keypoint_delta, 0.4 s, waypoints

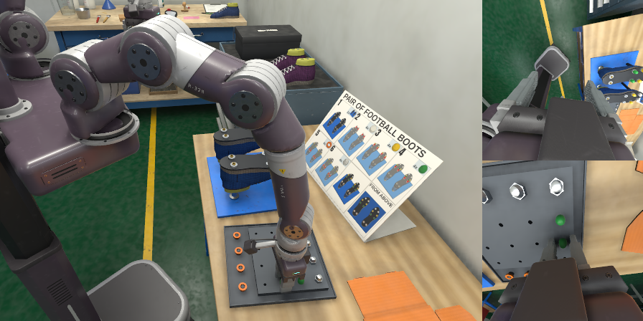R 124 692 412, 0 100 0, 19 0 -98, 29. L -284 333 983, 0 100 0, 99 0 -16, 94. Base. Camera 724, 2 62 79, 100 -3 0

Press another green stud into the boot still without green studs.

R500500500506500472495500528 L500500500500500500500500500 B500500500
